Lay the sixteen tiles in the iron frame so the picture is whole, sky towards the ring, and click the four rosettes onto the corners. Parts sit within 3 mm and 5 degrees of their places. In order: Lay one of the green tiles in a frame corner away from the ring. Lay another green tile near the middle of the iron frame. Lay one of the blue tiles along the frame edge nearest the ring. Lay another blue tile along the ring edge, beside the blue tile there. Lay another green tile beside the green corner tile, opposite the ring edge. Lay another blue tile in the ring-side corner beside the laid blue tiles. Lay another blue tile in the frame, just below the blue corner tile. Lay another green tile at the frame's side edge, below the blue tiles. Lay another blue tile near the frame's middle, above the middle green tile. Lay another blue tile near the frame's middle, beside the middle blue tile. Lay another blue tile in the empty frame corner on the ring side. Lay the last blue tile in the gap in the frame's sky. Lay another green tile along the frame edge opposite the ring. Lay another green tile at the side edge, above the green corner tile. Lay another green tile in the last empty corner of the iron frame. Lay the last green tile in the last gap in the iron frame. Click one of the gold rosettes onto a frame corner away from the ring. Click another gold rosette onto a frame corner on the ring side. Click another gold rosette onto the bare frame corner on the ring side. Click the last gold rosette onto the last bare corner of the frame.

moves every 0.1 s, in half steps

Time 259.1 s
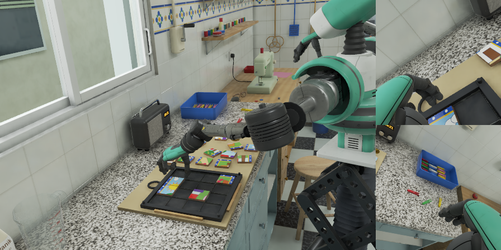C521 R629571621500600500426500568096t515488623i521606624m504606625r487607622l472604602e723562613 L482641516495599510593509464064t515493624i524414626m506415625r490459566l479461560e544569429

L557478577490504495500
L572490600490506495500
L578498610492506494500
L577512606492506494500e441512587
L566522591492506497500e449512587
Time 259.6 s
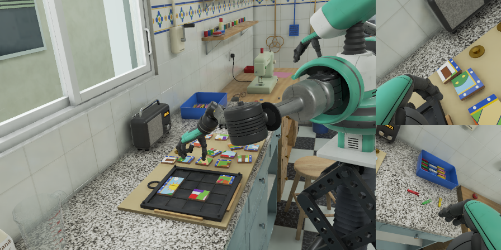C521 R629571621500600500426500568096t515488623i521606624m504606625r487607622l472604602e723562613 L500639540500600502592501460063t515492624i524414626m506415625r490459566l479461560e531571445

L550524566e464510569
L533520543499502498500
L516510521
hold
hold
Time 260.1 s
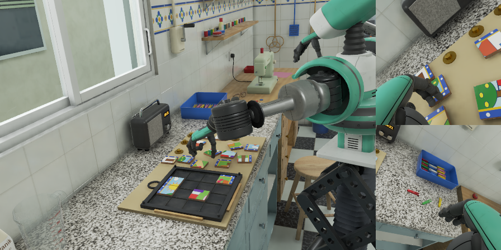C521 R629571621500600500426500568096t515488623i521606624m504606625r487607622l472604602e723562613 L508643550500600500591500458063t515492624i524414626m506415625r490459566l479461560e526573456

hold
L496492493
L491486487500502500500
L484492479
L482504473497502500500
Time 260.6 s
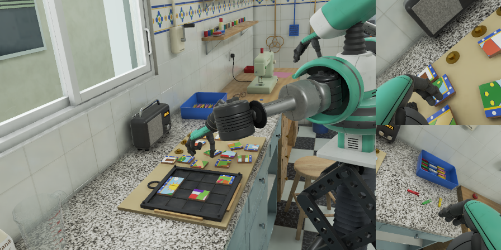C521 R629571621500600500426500568096t515488623i521606624m504606625r487607622l472604602e723562613 L506641548500600500590500457063t515492624i524414626m506415625r490459566l479461560e527573453

L485510476
L488506484
hold
L499500498
L500500500
